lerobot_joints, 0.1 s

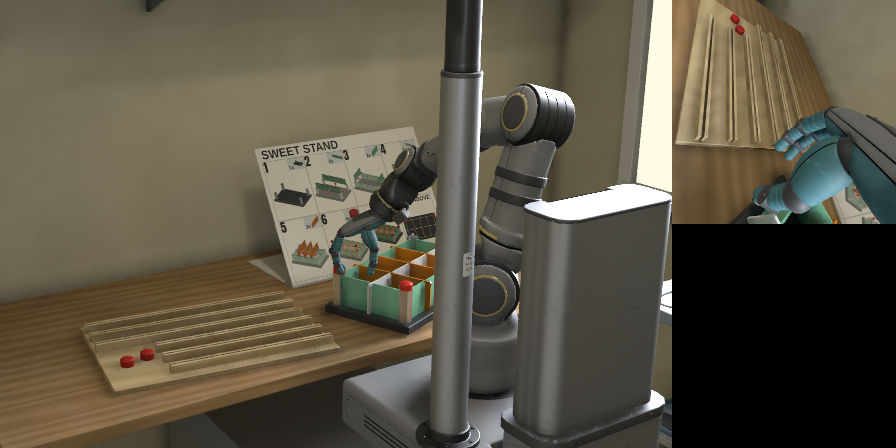R joints -51 -19 -59 134 22 35 -68, 390 19 977, 0 0 -100, 74 67 -1, 41, tips 13 13 105, 18 66 106, 4 66 106. Torso joints 530. Base. Camera -1020 942 1597, 81 -50 -30, -53 -85 0
{"j1.pos": -50.9, "j2.pos": -18.5, "j3.pos": -58.5, "j4.pos": 133.6, "j5.pos": 22.1, "j6.pos": 34.5, "j7.pos": -67.7, "grip.pos": 50, "thumb_x.pos": 13.0, "thumb_y.pos": 12.6, "thumb_z.pos": 104.6, "index_x.pos": 18.2, "index_y.pos": 65.6, "index_z.pos": 105.8, "middle_x.pos": 3.5, "middle_y.pos": 65.9, "middle_z.pos": 105.5, "t1.pos": 529.8, "forward.pos": 0.0, "left.pos": 0.0, "turn_left.pos": 0.0}

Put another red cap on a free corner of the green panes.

{"j1.pos": -51.2, "j2.pos": -10.8, "j3.pos": -45.0, "j4.pos": 132.1, "j5.pos": 23.9, "j6.pos": 24.4, "j7.pos": -48.5, "grip.pos": 49, "thumb_x.pos": 13.0, "thumb_y.pos": 13.1, "thumb_z.pos": 104.6, "index_x.pos": 18.1, "index_y.pos": 64.8, "index_z.pos": 105.8, "middle_x.pos": 3.4, "middle_y.pos": 65.1, "middle_z.pos": 105.5, "t1.pos": 529.8, "forward.pos": 0.1, "left.pos": 0.1, "turn_left.pos": 0.0}
